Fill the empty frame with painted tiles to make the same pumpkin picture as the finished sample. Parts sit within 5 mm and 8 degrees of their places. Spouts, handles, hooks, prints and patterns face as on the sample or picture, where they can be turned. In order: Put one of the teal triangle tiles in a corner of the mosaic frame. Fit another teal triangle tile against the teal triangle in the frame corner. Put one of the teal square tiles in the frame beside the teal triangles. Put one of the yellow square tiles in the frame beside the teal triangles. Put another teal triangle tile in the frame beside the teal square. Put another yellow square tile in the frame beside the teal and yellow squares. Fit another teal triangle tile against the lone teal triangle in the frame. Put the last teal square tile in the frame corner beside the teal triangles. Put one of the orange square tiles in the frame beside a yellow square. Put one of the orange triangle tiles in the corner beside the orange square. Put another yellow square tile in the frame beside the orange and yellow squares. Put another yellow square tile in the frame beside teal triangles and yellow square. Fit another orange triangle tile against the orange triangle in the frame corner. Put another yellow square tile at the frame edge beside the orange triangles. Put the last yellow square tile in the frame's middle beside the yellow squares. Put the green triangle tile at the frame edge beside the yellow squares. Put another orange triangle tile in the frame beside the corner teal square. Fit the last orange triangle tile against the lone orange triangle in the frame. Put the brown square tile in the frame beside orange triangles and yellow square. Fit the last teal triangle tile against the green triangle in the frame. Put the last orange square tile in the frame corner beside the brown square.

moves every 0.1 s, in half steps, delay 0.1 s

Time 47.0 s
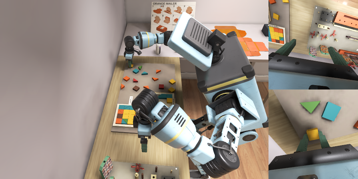C544 R485750578500600500479500402035e562696583 L505680364500600500488500401110e565660329

R536454439
R548468415
R554480404498498500500
R557486402498496500500
R557490402
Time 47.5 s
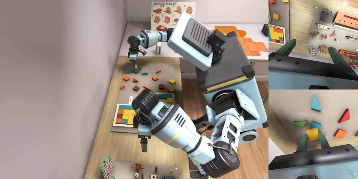C544 R495741560499600501480500402035e567693588 L505680364500600500488500401110e565660329

R555492402498498498500e495500495
R555496400498498498500e487500490
R557500402e481504483
R557502402498496500500e479508480
R555500402498496500500e472506473
